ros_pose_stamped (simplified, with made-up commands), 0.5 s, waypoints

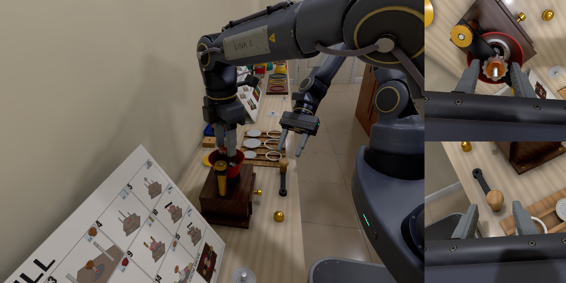R 358 -133 870, 31 70 -64, 91 -40 0, 50. L 516 40 980, 0 0 -100, -67 74 0, 45. Base. Camera 394 531 1285, 26 -83 -50, -96 -25 -9
right_pose: {position: {x: 0.3576, y: -0.1326, z: 0.8696}, orientation: {x: -0.759, y: -0.495, z: -0.355, w: 0.231}}
right_gripper: {position: 0.0497}
left_pose: {position: {x: 0.5157, y: 0.0401, z: 0.9796}, orientation: {x: 0.357, y: -0.934, z: -0.002, w: 0.000}}
left_gripper: {position: 0.0448}
base: {forward: 0.0000, left: 0.0000, turn_left: 0.000}

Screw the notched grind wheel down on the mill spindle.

right_pose: {position: {x: 0.3576, y: -0.1328, z: 0.8695}, orientation: {x: -0.759, y: -0.495, z: -0.355, w: 0.231}}
left_pose: {position: {x: 0.5160, y: 0.0396, z: 0.9820}, orientation: {x: 0.804, y: -0.595, z: -0.002, w: 0.001}}
base: {forward: -0.0001, left: 0.0000, turn_left: 0.000}
